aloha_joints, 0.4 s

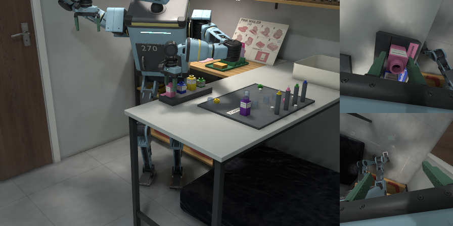R joints 52 113 17 132 134 -102 45, 268 -360 338, 0 0 -100, 0 -100 0, 110. L joints 109 36 -84 118 -98 94 43, 430 128 79, 0 0 -100, -62 -78 0, 46. Torso joints 371. Base. Camera 2261 421 736, -91 -15 -40, -16 99 0
[1.897, 0.637, -1.462, 2.063, -1.713, 1.638, 0.743, 0.42, 0.906, 1.970, 0.295, 2.296, 2.332, -1.789, 0.794, 1.00, 0.371, 0.000, 0.000, 0.000]

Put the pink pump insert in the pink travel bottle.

[1.906, 0.636, -1.452, 2.066, -1.701, 1.648, 0.745, 0.45, 0.907, 1.970, 0.294, 2.296, 2.332, -1.789, 0.794, 1.00, 0.371, 0.000, 0.000, 0.000]
